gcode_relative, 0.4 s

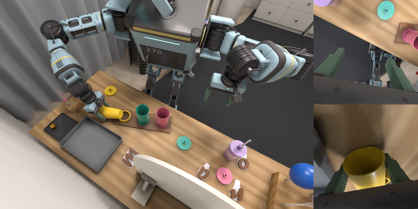R 460 -220 33, -1 45 -89, -100 -3 -1, 64. L 388 300 292, 0 1 -100, 0 -100 -1, 80. Base. Camera 814 147 814, -53 -12 -84, -28 96 4

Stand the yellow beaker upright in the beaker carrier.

T1 G91 G1 X-0.1 Y0.0 Z12.1 A-0.2 B-0.2 C0.3 S59.3
